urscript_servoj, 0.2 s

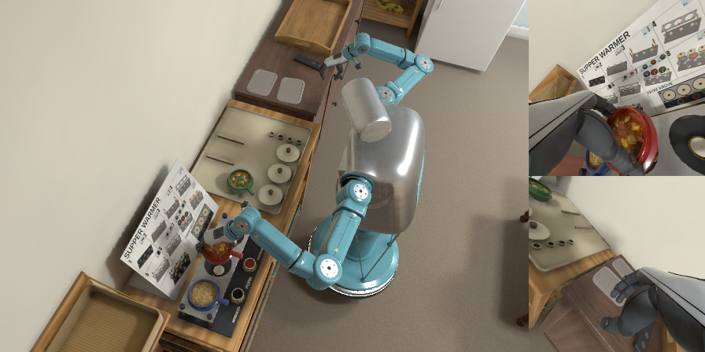R joints 117 119 -80 135 96 -71 7, 355 -438 178, 0 0 -100, 99 16 0, 37, tips 15 21 124, 24 73 125, 7 73 125. L joints 124 90 -92 106 70 -78 42, 506 527 192, 0 -1 -100, -89 -45 1, 94, tips 16 11 123, 21 -98 126, 4 -97 125. Torso joints 165. Base. Camera 172 1103 1579, 17 -54 -82, -94 -33 3
servoj([2.0446, 2.0812, -1.3978, 2.3486, 1.6721, -1.2466, 0.1221]) # right
rq_move(156) # right
set_thumb([0.015, 0.021, 0.124]) # right
set_index([0.024, 0.073, 0.125]) # right
set_middle([0.007, 0.073, 0.125]) # right
servoj([2.1699, 1.5758, -1.6076, 1.8478, 1.2272, -1.3673, 0.7327]) # left
rq_move(6) # left
set_thumb([0.016, 0.011, 0.123]) # left
set_index([0.021, -0.098, 0.126]) # left
set_middle([0.004, -0.097, 0.125]) # left
set_torso([0.165])
set_base([0.000, 0.000, 0.0000])

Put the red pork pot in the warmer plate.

servoj([2.0443, 2.0817, -1.3984, 2.3480, 1.6720, -1.2465, 0.1210]) # right
set_thumb([0.015, 0.020, 0.124]) # right
servoj([2.1205, 1.6124, -1.6335, 1.8308, 1.2051, -1.2810, 0.7115]) # left
rq_move(47) # left
set_thumb([0.016, -0.022, 0.127]) # left
set_index([0.020, -0.081, 0.128]) # left
set_middle([0.004, -0.083, 0.124]) # left
